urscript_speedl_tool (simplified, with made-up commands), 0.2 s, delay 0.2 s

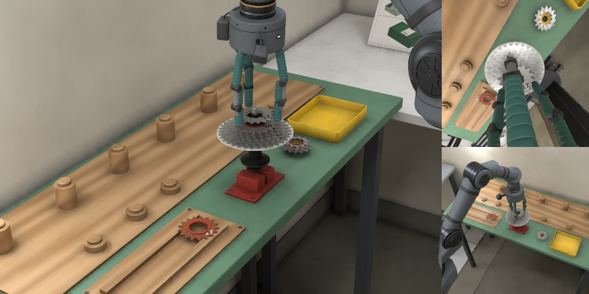R 47 614 1259, -3 100 6, 72 -2 70, 71. Base. Camera 775, -1 48 88, 100 3 0

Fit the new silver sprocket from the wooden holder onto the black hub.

speedl(in_tool([0.000, 0.000, 0.008, 0.00, 0.00, 0.00]), a=5)
rq_move(124)
set_base([0.000, 0.000, 0.00])
